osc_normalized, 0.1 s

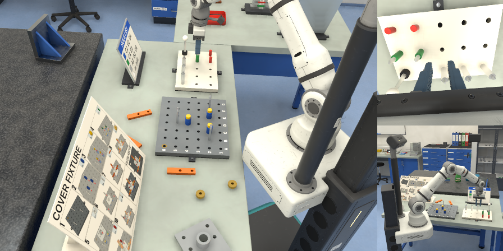R 668 123 970, -1 0 -100, -89 47 0, 26. Base. Camera -497 772 1816, 63 -34 -70, -44 -90 4

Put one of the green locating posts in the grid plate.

[0.064, -0.036, -0.033, 0.000, 0.000, 0.000, 0.52, 0.000, 0.000, 0.000]
